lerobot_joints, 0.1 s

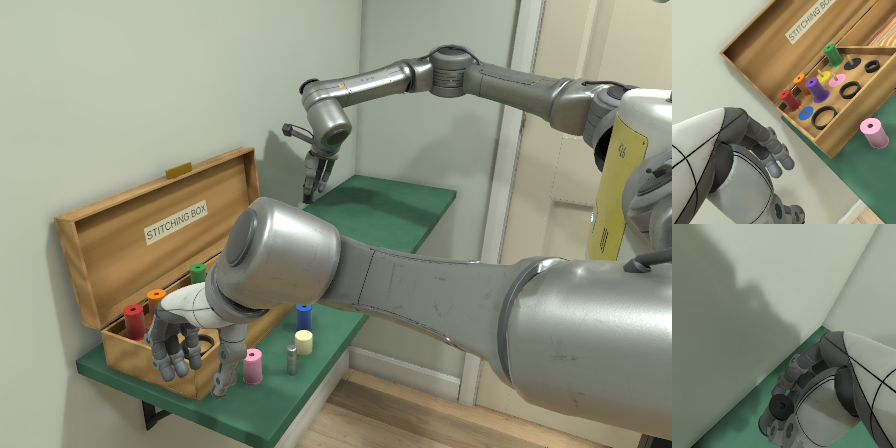R joints 89 51 -88 81 -120 94 -47, 728 -278 100, 27 -2 -96, 18 -98 7, 20, tips 16 33 133, 25 70 135, 7 69 135, -11 65 131. L joints 44 100 -57 127 61 -37 40, 576 424 117, 10 4 -99, -95 31 -8, 38, tips 14 -24 134, 25 -77 135, 7 -78 135, -11 -79 132. Torso joints 621. Base. Camera 297 808 498, 29 -87 -39, -95 -32 3
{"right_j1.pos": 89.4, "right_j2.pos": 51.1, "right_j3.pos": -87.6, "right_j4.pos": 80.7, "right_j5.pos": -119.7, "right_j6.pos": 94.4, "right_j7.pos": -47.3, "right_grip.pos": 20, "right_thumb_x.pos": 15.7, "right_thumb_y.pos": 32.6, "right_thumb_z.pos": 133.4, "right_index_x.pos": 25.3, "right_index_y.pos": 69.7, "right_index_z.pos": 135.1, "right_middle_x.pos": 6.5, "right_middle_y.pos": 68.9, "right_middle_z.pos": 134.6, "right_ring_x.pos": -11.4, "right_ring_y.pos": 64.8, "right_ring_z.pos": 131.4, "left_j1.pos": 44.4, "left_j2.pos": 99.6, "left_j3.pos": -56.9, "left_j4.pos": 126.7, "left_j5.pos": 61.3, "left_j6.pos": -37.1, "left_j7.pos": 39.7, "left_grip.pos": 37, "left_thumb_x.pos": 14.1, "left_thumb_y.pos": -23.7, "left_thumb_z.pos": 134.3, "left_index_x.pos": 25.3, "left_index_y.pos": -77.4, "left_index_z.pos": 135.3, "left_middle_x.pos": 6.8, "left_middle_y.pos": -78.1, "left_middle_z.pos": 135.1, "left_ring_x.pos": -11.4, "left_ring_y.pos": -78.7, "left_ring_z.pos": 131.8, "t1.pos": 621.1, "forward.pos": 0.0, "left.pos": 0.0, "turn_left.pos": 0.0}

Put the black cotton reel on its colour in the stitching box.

{"right_j1.pos": 92.0, "right_j2.pos": 50.3, "right_j3.pos": -86.6, "right_j4.pos": 84.5, "right_j5.pos": -117.7, "right_j6.pos": 98.7, "right_j7.pos": -44.9, "right_grip.pos": 5, "right_thumb_x.pos": 15.7, "right_thumb_y.pos": 41.7, "right_thumb_z.pos": 130.6, "right_index_x.pos": 24.6, "right_index_y.pos": 63.6, "right_index_z.pos": 133.2, "right_middle_x.pos": 6.4, "right_middle_y.pos": 66.6, "right_middle_z.pos": 133.8, "right_ring_x.pos": -11.4, "right_ring_y.pos": 65.5, "right_ring_z.pos": 131.4, "left_j1.pos": 44.4, "left_j2.pos": 99.5, "left_j3.pos": -56.9, "left_j4.pos": 126.7, "left_j5.pos": 61.3, "left_j6.pos": -37.1, "left_j7.pos": 39.7, "left_grip.pos": 37, "left_thumb_x.pos": 14.3, "left_thumb_y.pos": -23.4, "left_thumb_z.pos": 134.3, "left_index_x.pos": 25.3, "left_index_y.pos": -77.5, "left_index_z.pos": 135.3, "left_middle_x.pos": 6.8, "left_middle_y.pos": -77.3, "left_middle_z.pos": 135.0, "left_ring_x.pos": -11.4, "left_ring_y.pos": -78.3, "left_ring_z.pos": 131.8, "t1.pos": 621.1, "forward.pos": -0.1, "left.pos": 0.0, "turn_left.pos": 0.0}
